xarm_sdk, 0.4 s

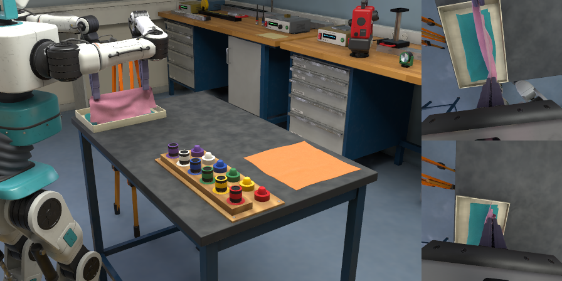R 558 -143 93, 0 -1 -100, -52 -86 1, 3. L 385 -42 93, 0 0 -100, -51 -86 0, 3. Base. Camera -955 -1218 628, 82 43 -39, 46 -89 -2
right.set_servo_cartesian([558.0, -143.1, 93.4, 179.6, 0.1, -31.1])
right.set_gripper_position(18)
left.set_servo_cartesian([385.2, -41.9, 93.4, 179.8, -0.2, -30.7])
left.set_gripper_position(18)
base.move(0.0, 0.0, 0.0)

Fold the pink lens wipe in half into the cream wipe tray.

right.set_servo_cartesian([568.3, -125.9, 75.5, 179.2, 0.1, -30.6])
right.set_gripper_position(31)
left.set_servo_cartesian([395.1, -24.2, 75.1, 179.1, -0.1, -30.7])
left.set_gripper_position(37)
